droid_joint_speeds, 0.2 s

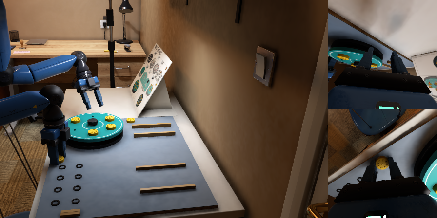R joints -24 -18 117 0 -99 46, 301 -116 806, 0 0 -100, 37 93 0, 36. L joints 26 -9 110 35 -96 -79, 417 243 849, 30 -48 -82, 84 54 0, 51. Torso joints 708. Base. Camera 474 -1076 1388, 18 90 -39, 98 -18 4

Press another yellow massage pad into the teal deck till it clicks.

[-0.02, 0.01, 0.07, 0.00, -0.09, 0.02, 0.72, -0.10, 0.06, -0.01, -0.08, 0.01, 0.12, 0.46, 0.000, 0.000, 0.000, 0.00]
